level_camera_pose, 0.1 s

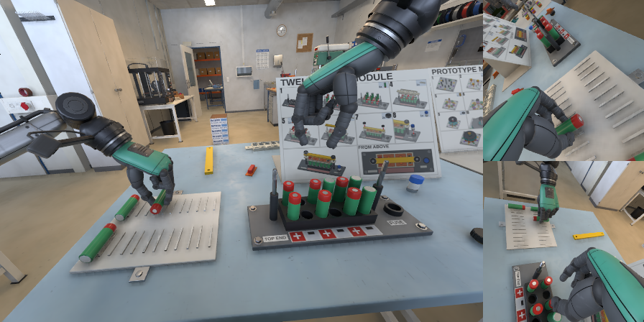R 121 98 274, -7 98 -19, -81 6 59, 15, tips 15 25 124, 16 68 126, 6 43 74, -10 41 66, -21 39 60. L -198 239 313, -3 100 2, -100 -3 -6, 6, tips 15 -31 124, 15 -61 125, 7 -44 66, -9 -40 58, -21 -40 53. Base. Head 9 4. Camera 271, -2 43 90, 100 6 0
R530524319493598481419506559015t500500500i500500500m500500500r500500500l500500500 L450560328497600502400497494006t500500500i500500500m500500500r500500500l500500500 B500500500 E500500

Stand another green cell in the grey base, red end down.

R529522317488596475414502551016 L456553326495600509400496498000t503473489i505526488m500500499r499499499l500500499 E500501
